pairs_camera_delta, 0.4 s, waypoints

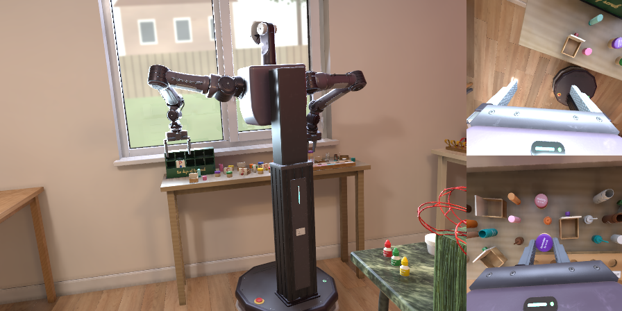R 487 -33 2158, 2 91 42, 98 -11 18, 34. L -296 -11 1852, 7 98 17, 93 -13 34, 110. Base. Camera 481, -7 -98 -17

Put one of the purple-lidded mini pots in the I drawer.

R: position x=-1 y=+0 z=+0 rotation rx=+0.1 ry=+0.0 rz=-0.2 grip=-5 | L: position x=-1 y=+0 z=+0 rotation rx=+0.1 ry=+0.0 rz=-0.1 | base forward=+2 left=-46 turn_left=-3.3
